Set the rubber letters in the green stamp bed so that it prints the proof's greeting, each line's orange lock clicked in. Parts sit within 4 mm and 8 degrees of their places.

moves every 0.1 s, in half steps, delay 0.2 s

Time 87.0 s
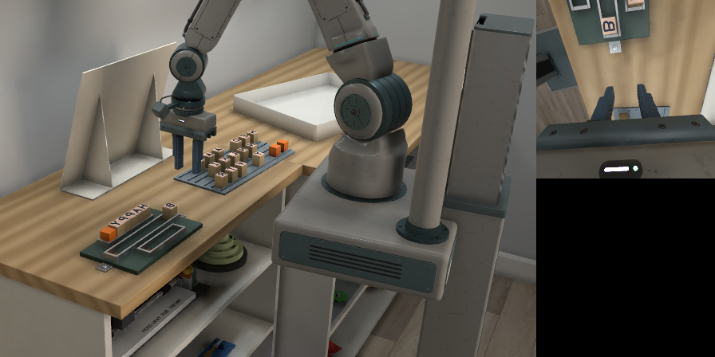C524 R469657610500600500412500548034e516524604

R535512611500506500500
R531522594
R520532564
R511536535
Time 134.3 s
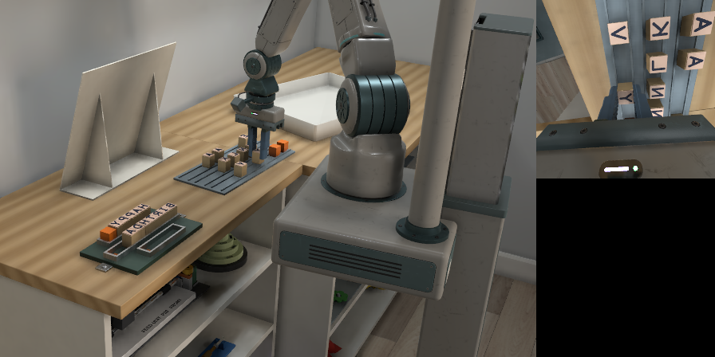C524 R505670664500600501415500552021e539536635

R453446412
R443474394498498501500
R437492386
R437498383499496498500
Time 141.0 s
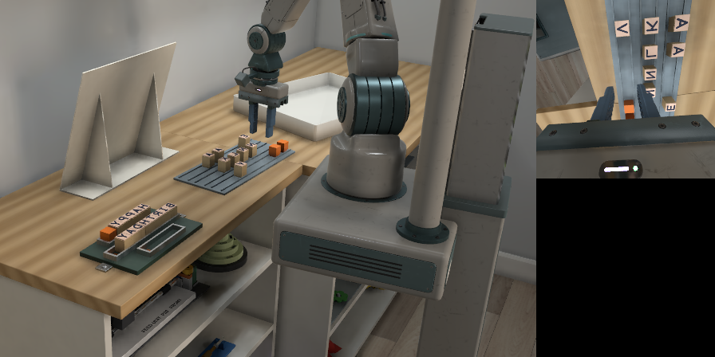C524 R508656668499600501414499551034e546528627

R525536542
R510530518
R501516504
hold
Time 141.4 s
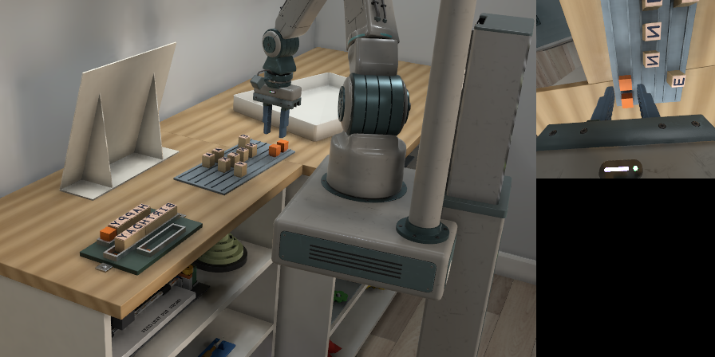C524 R515661681500600501414499551034e551535637

hold
hold
R500514500
R502530499499502498500
R502536499
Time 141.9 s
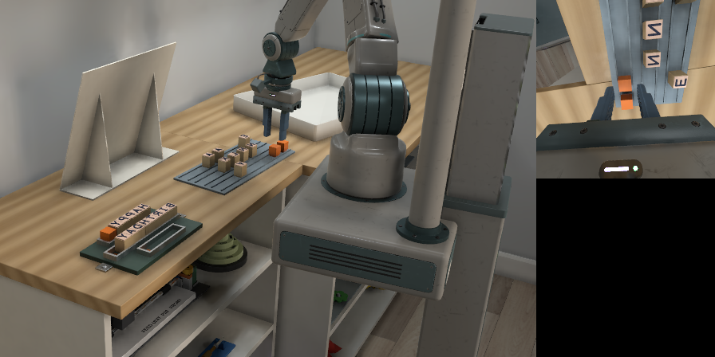C524 R515663682500600502414499551034e550536638

R500534500
R500524500
R500514500500500500479
R500506500
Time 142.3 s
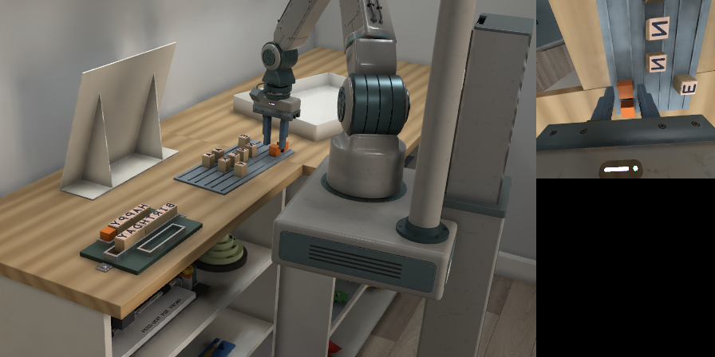C524 R515670682500600501415500552034e548540641

hold
hold
R500498500
R500474500
R497444497
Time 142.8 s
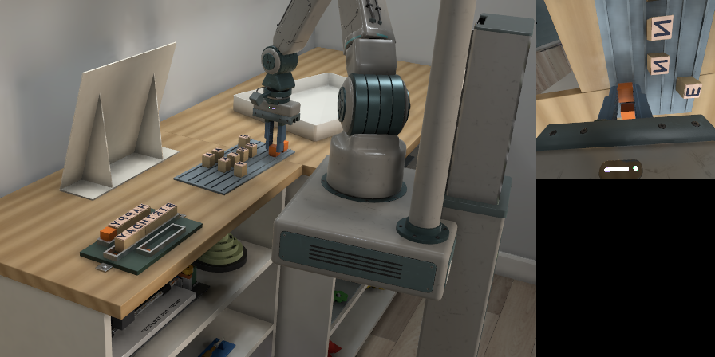C524 R515672682500600501415500552021e548541642

R484424472
R468424443
R454446413
R443472394498498501500
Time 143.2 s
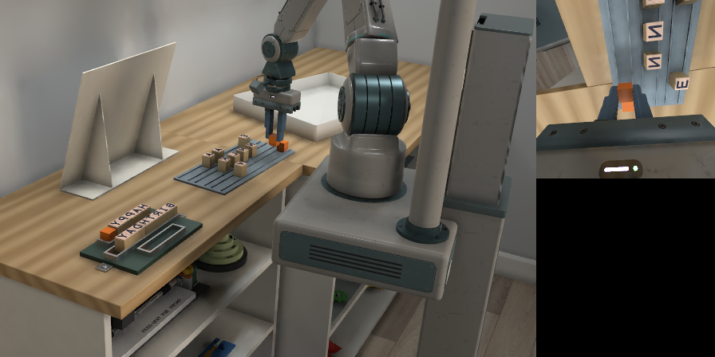C524 R514662680500600501415499552021e550535636

R439492387
R438498385
R437500386499498498500
R437500386499496498500
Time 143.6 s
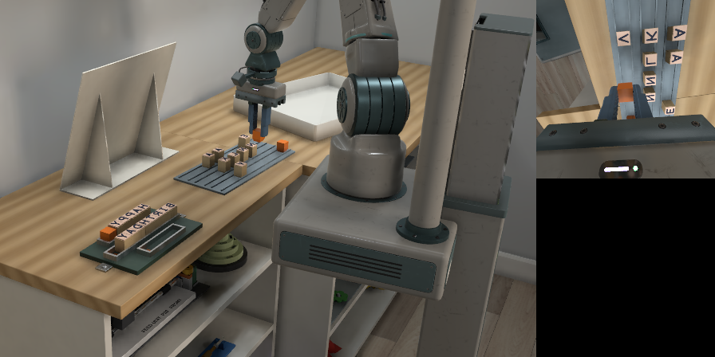C524 R503655659500600501414499551021e544526624

R438500385
R439500386498498501500
R439500386e458494462
R438500388500498500500
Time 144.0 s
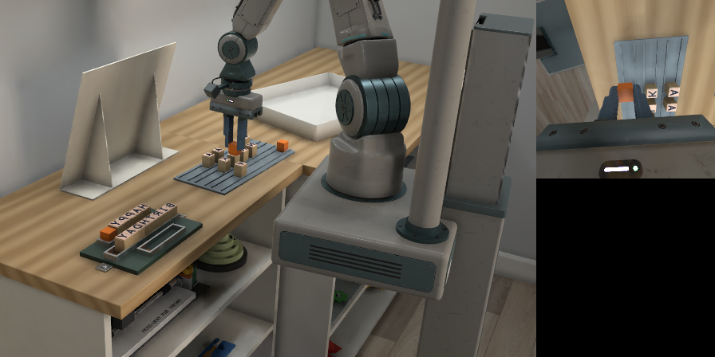C524 R490655635500600501413500550021e533522614

R438500388500498500500
R437500386
R438500385498498501500
R439500387
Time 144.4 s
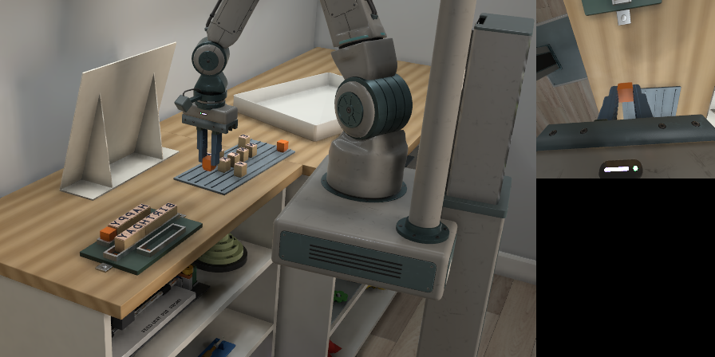C524 R476655611500600501413499549021e523522605

R438500388498498501500
R435500388500498500500
R437502386500498500500
R437500386498498501500
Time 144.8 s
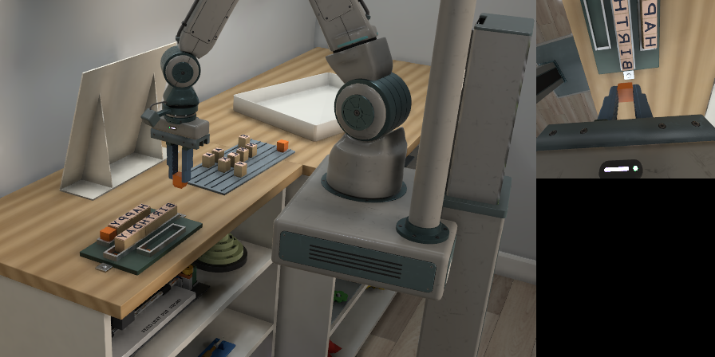C524 R463655587499600500412499548021e512523595

R438500388498498501500
R439504389
R445512400500498500500
R454518416
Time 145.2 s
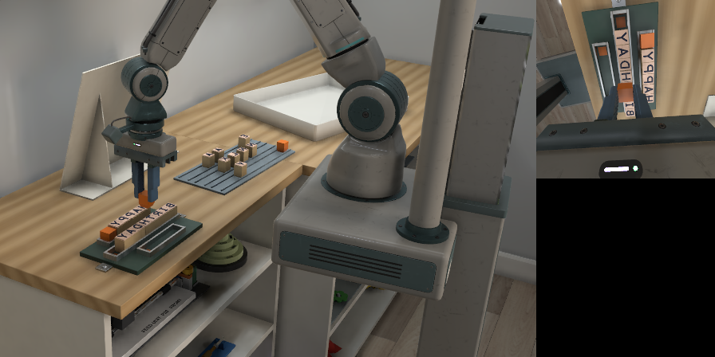C524 R450655563499600500412499547021e501528585

R468526446
R483530470
R494520489
hold
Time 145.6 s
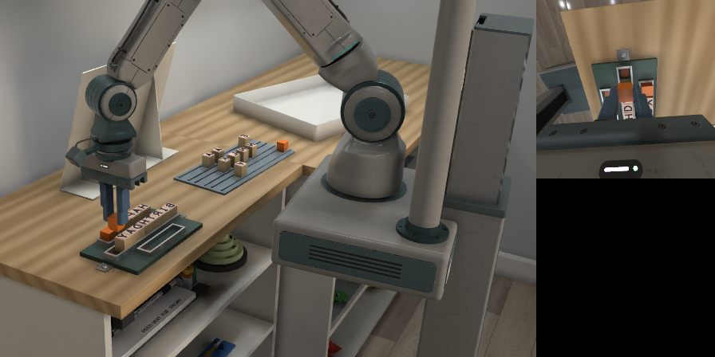C524 R440658545500600500411500546021e491535575

R500500500
hold
hold
R503500500
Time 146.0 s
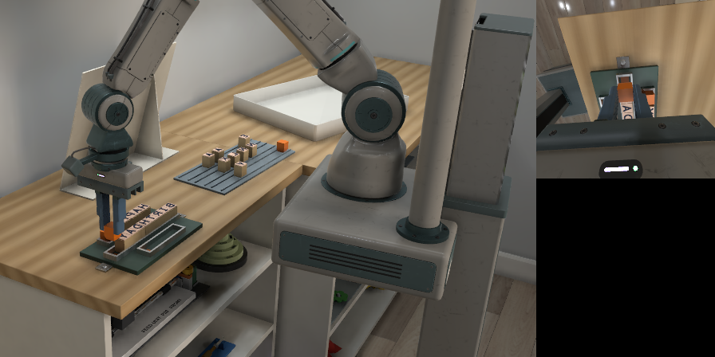C524 R439661543499600500411499546021e489537574

R504502502498498501500
R503510500
R501520502
R501528502
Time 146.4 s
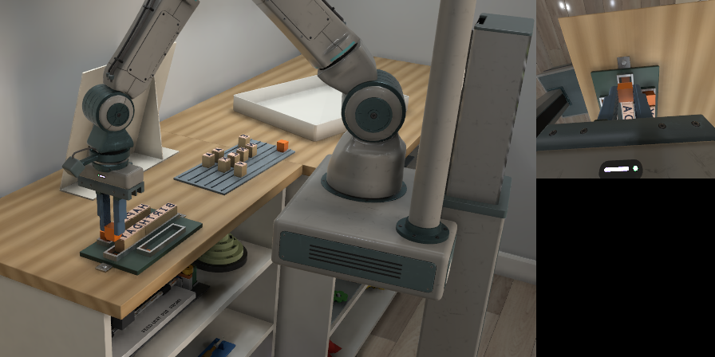C524 R440661543499600500411499545021e489537574

R503530503
R503526503
R503522503
R503520503
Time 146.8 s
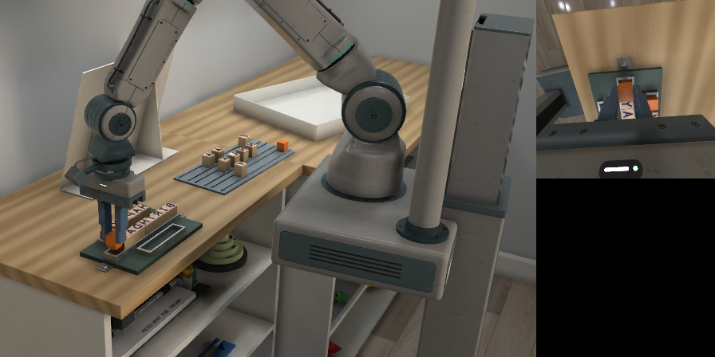C524 R440667544499600499411499545021e487539574

R501518502
R501520502
R501522502
R501524502
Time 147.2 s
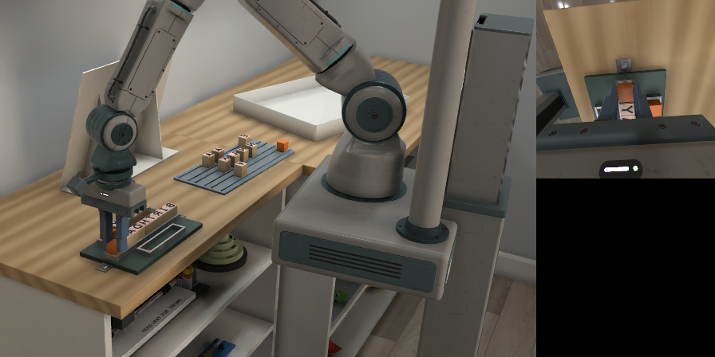C524 R440671544499600499411499545021e485541573

hold
hold
R501514502
R501506502
R501502502
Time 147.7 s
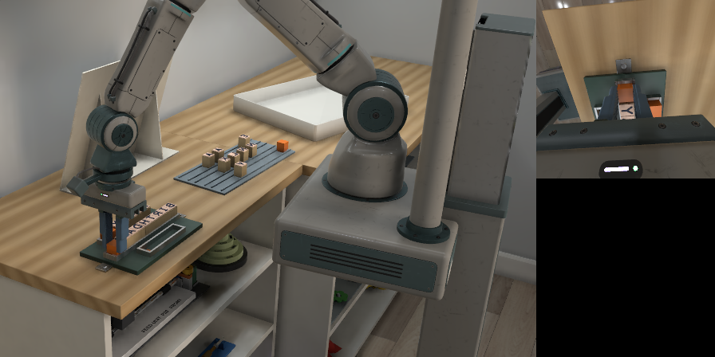C524 R440671544498600499411499545021e485542573

R501498502
hold
hold
R501498502500500500513
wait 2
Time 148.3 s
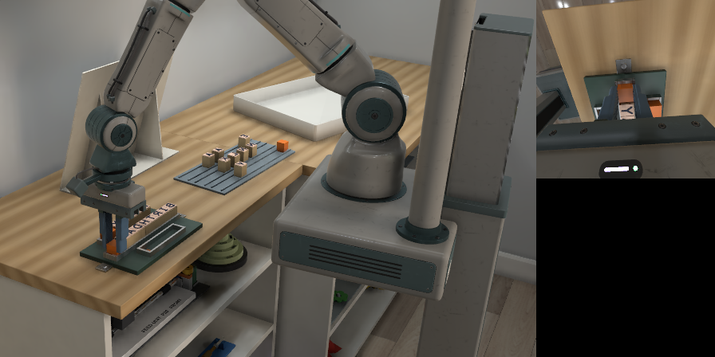C524 R440671544499600500411499545021e485542573

hold
R500482500
R500454500
R511434522
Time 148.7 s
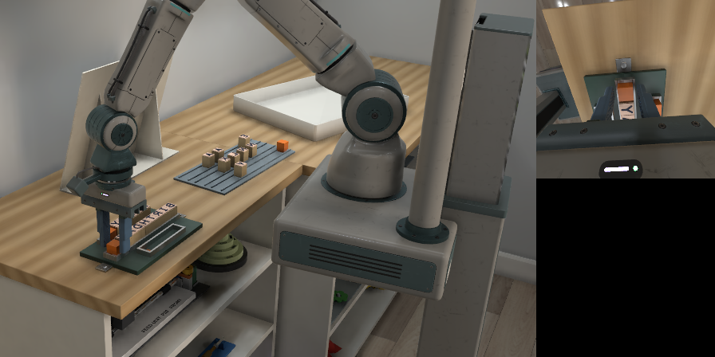C524 R440671544499600500411499545034e485541573

R528434562500502500500
R542448598
R550472617
R554490621500502500500
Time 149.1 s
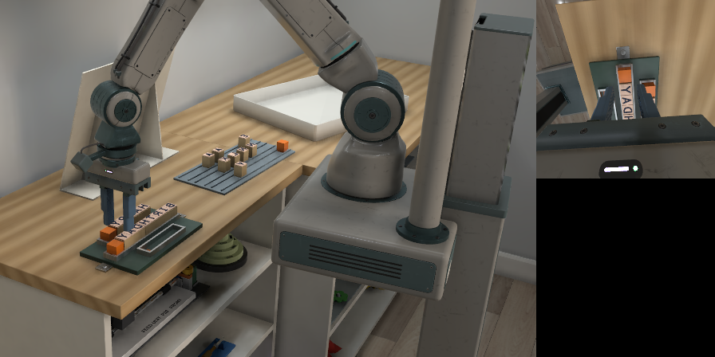C524 R443659550498600500411499545034e493533578

R554500624
R554500624502502499500
R554500624500502497500
R554500624
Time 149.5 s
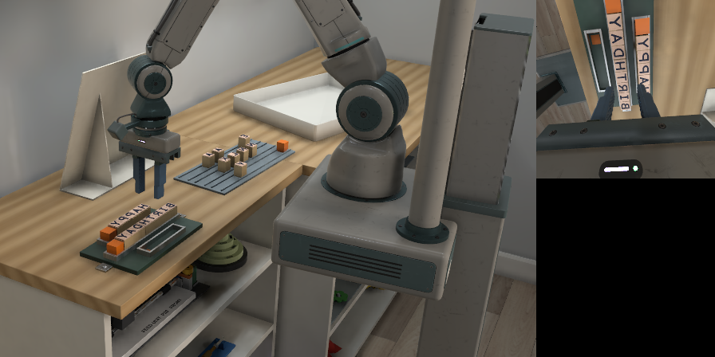C524 R454655575498600500411498546034e505526590

R554500624500504500500
R554500624
R553500623
R554500624502502499500
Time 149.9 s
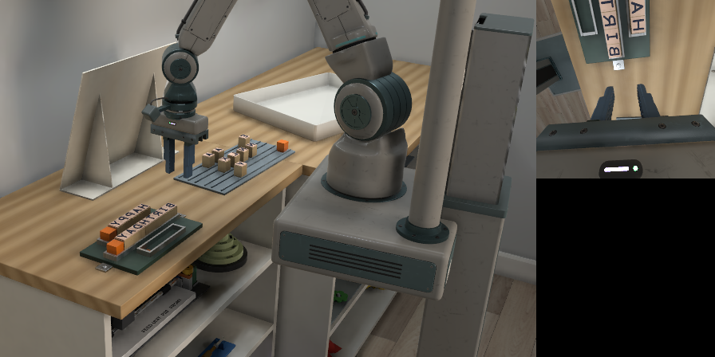C524 R465655601499600500412499548034e515524602

R552500626e550508557
R552500626502502499500
R554502624500502500500
R554502624500504500500
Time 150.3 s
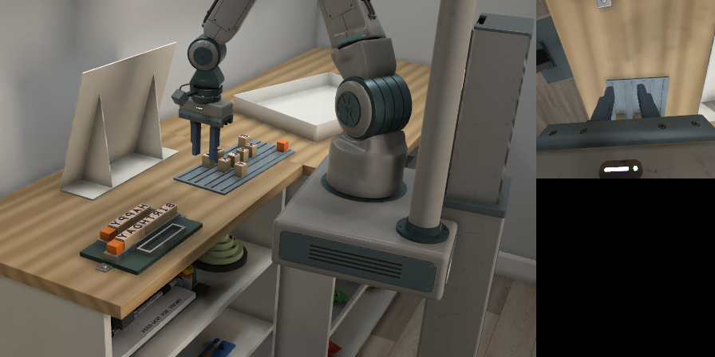C524 R476655628499600500413499549034e526525614

R553502623
R548510617
R542524600
R532536572503502500500
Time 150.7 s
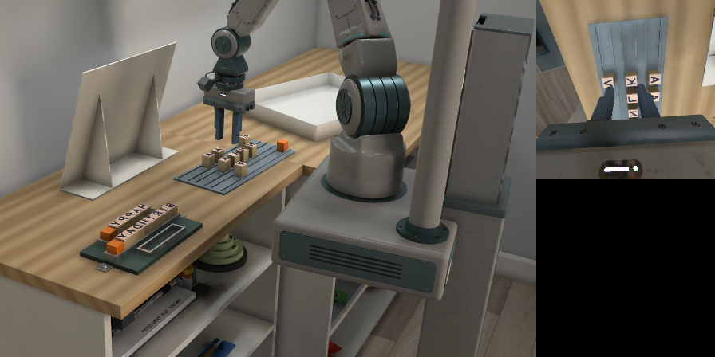C524 R488656654499600500414500551034e536529625

R518542540
R506534516
R501516504
hold
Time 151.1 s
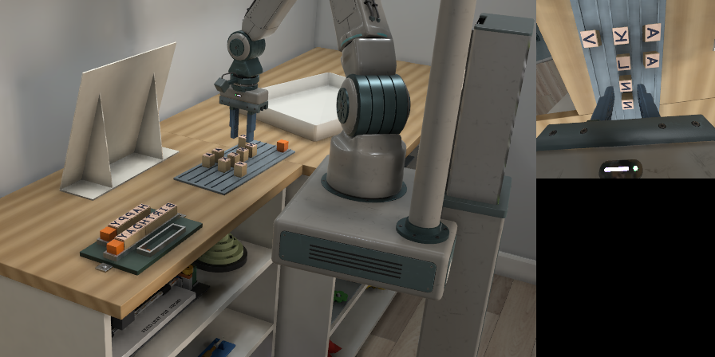C524 R495662670499600501414499551034e539536635

hold
hold
R500514497499500498500
R500526497
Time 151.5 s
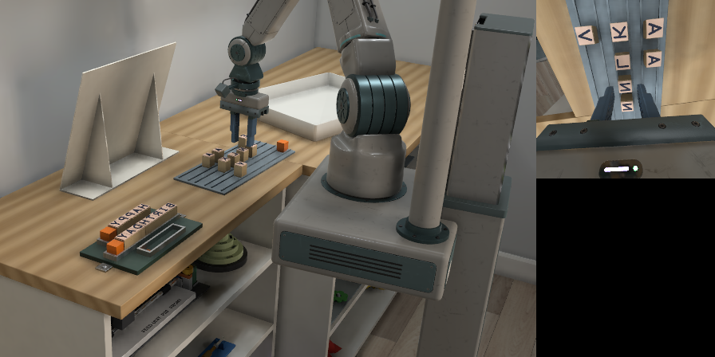C524 R495664670499600501414499551034e538537636

R500532497
R502530499
R502522499
R500514500500500500479
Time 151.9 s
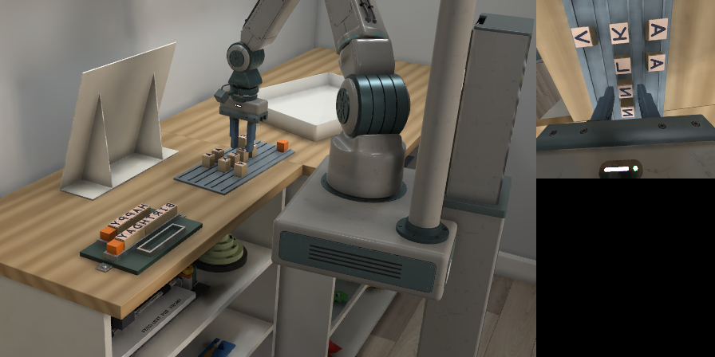C524 R495669670500600500414500551034e537539638

hold
hold
hold
R500494500
